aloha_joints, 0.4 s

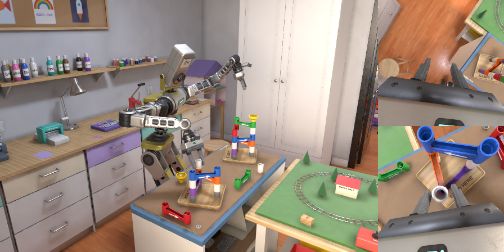R joints 70 105 -75 121 -109 66 52, 358 -502 148, 39 -23 -89, -50 -86 0, 50. L joints 104 55 -63 91 -99 115 34, 481 338 382, 36 10 -93, 5 -99 -9, 50. Torso joints 384. Base. Camera 699 -1779 780, -28 91 -31, 96 28 -2
[1.823, 0.953, -1.094, 1.593, -1.729, 2.005, 0.591, 0.46, 1.228, 1.837, -1.308, 2.106, -1.895, 1.154, 0.904, 0.45, 0.384, 0.000, 0.000, 0.000]

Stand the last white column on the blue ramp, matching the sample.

[1.823, 0.952, -1.095, 1.592, -1.730, 2.005, 0.591, 0.46, 1.269, 1.790, -1.180, 2.078, -1.811, 1.311, 0.860, 0.45, 0.384, 0.000, 0.000, 0.000]
